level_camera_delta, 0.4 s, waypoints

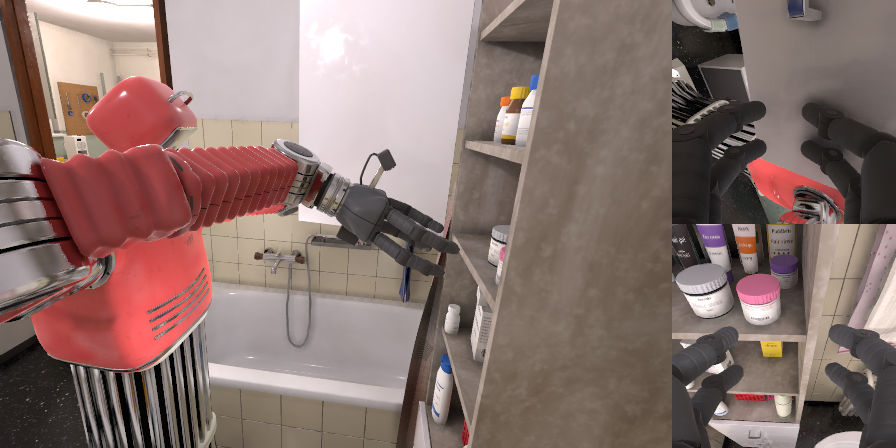R 150 166 461, 91 41 -8, -9 0 -100, 72, tips 19 -44 147, 18 44 146, -18 44 147, -18 -44 146. L -11 197 886, -29 50 -82, -22 -86 -45, 28, tips 18 21 146, 18 -23 146, -18 -23 146, -18 23 147. Camera 487, 1 29 96, 100 -4 0

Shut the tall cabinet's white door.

R429501431500490509501t500500500i500500500m500500500r500500500 L480500408499473499502t500502501i500500500m500500500r500500501
